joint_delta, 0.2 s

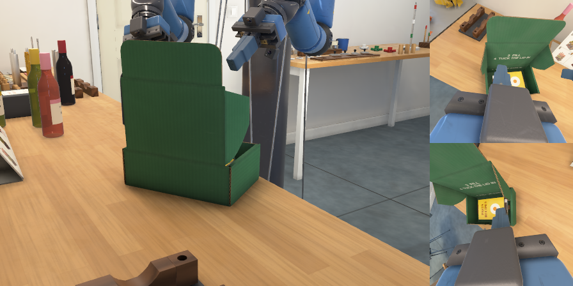R joints -17 9 109 8 -80 15, 574 -35 223, 55 31 -78, 14 -95 -27, 0. L joints 1 -2 120 15 -63 -15, 580 178 260, 80 -20 -56, -24 -97 0, 0. Torso joints 771. Base. Camera 1380 519 371, -86 -41 -30, -43 90 0

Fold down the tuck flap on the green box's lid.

R551515508592437507516 L476530515508501506501 B500500500
